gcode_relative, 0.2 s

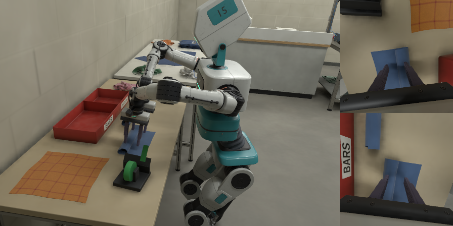R 442 -33 42, 12 -2 -99, -97 20 -12, 53. L 471 103 42, 12 -3 -99, 97 -20 12, 53. Base. Camera 386 1333 770, -7 -91 -42, -100 5 5

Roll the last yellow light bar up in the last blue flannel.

T1 G91 G1 X3.3 Y-1.0 Z5.9 A0.1 B0.5 C0.0 S52.7
T2 G91 G1 X3.5 Y-0.5 Z6.0 A0.1 B0.5 C0.0 S52.7
